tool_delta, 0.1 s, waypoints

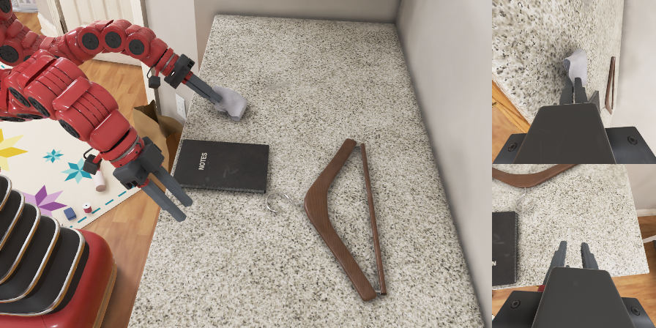R -105 631 525, 57 81 -14, -25 0 -97, 24. L -68 724 970, 79 57 -22, 54 -82 -16, 2. Camera 757, 1 70 71, 100 -1 0

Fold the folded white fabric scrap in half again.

R500500500 L500487497502500500503
